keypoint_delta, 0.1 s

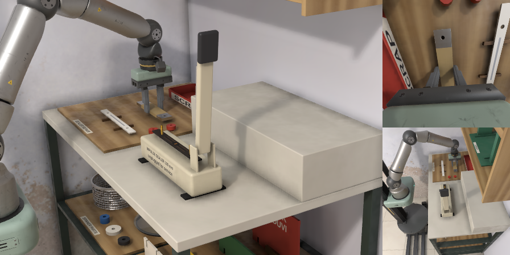R -137 611 1786, 0 100 0, -88 0 -47, 33. Base. Camera 645, -1 36 93, 100 4 0

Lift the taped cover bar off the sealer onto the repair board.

R500503500491500495509500505
